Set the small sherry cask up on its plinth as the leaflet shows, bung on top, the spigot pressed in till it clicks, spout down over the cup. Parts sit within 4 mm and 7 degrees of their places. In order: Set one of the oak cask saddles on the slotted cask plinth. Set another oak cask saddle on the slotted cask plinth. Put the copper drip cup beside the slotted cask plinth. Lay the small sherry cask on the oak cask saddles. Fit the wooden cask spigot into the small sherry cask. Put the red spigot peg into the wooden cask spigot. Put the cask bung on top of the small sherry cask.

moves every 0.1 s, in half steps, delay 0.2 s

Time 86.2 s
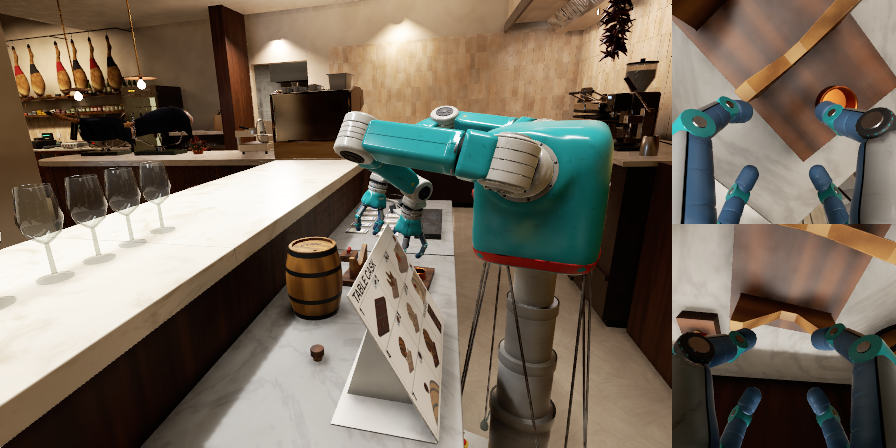C516 R525595563474597500424479438061t500463623i537500623m500537623r463500623e598514598 L549605532490597523533481593067t500540623i540500623m500460623r460500623e514514475

L501498502 B498495461
B500494473
hold
R502496496 L500496497
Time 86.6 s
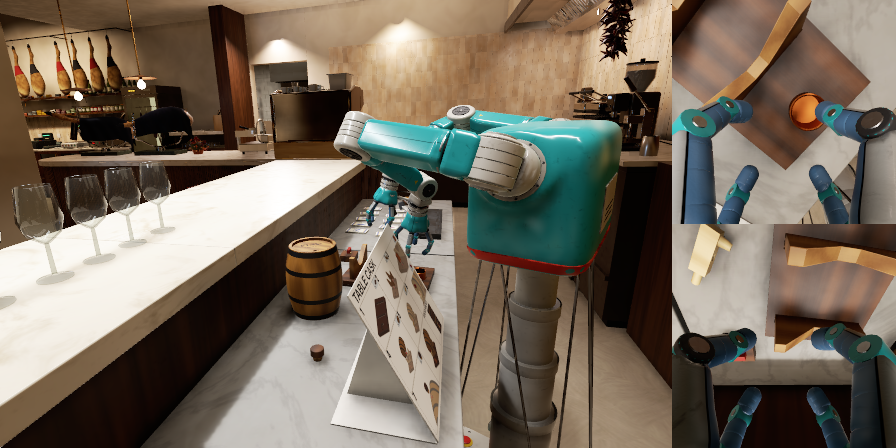C516 R535595573474596503418479446061t500463623i537500623m500537623r463500623e610514599 L555604539492597524543481588067t500540623i540500623m500460623r460500623e513514486

hold
hold
hold
hold
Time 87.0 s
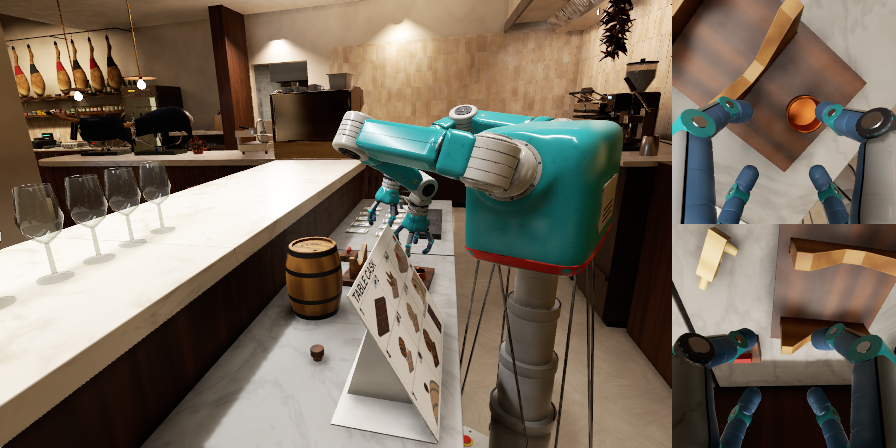C516 R535594573474596503418479447061t500463623i537500623m500537623r463500623e610514599 L555604539492597525543481588067t500540623i540500623m500460623r460500623e513514487

hold
hold
hold
hold
